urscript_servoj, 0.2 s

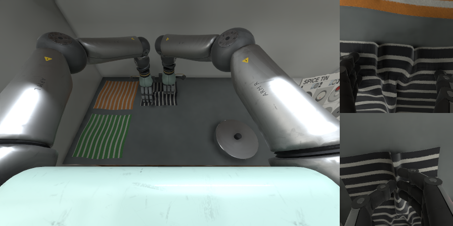R joints 99 -9 -127 50 -65 31 -26, 640 5 820, -2 -1 -100, -100 4 2, 0, tips 0 -9 144, 23 10 147, 0 8 145, -23 10 147. L joints 96 13 -120 61 -68 19 -41, 647 142 797, -2 0 -100, 100 -2 -2, 126, tips 0 78 143, 23 -72 147, 0 -72 147, -23 -71 147. Torso joints 662. Base. Head 0 58. Camera 125 1 1374, 53 0 -85, 0 -100 0
servoj([1.7239, -0.1519, -2.2147, 0.8654, -1.1413, 0.5454, -0.4517]) # right
rq_move(255) # right
set_thumb([0.000, -0.009, 0.144]) # right
set_index([0.023, 0.010, 0.147]) # right
set_middle([0.000, 0.008, 0.145]) # right
set_ring([-0.023, 0.010, 0.147]) # right
servoj([1.6778, 0.2197, -2.0873, 1.0692, -1.1900, 0.3335, -0.7081]) # left
rq_move(0) # left
set_thumb([0.000, 0.078, 0.143]) # left
set_index([0.023, -0.072, 0.147]) # left
set_middle([0.000, -0.072, 0.147]) # left
set_ring([-0.023, -0.071, 0.147]) # left
set_torso([0.662])
set_base([0.000, 0.000, 0.0000])
set_head([0.0002, 1.0120])

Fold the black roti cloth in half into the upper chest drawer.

servoj([1.7233, -0.1522, -2.2153, 0.8645, -1.1411, 0.5458, -0.4519]) # right
set_thumb([0.000, -0.005, 0.143]) # right
set_index([0.023, 0.010, 0.146]) # right
set_middle([0.000, 0.002, 0.143]) # right
set_ring([-0.023, 0.009, 0.147]) # right
servoj([1.6767, 0.2145, -2.0891, 1.0598, -1.1901, 0.3376, -0.7116]) # left
set_thumb([0.000, 0.073, 0.145]) # left
set_index([0.023, -0.073, 0.146]) # left
set_middle([0.000, -0.071, 0.147]) # left
set_ring([-0.023, -0.072, 0.147]) # left
set_base([0.000, 0.000, 0.0003])
set_head([0.0020, 1.0116])
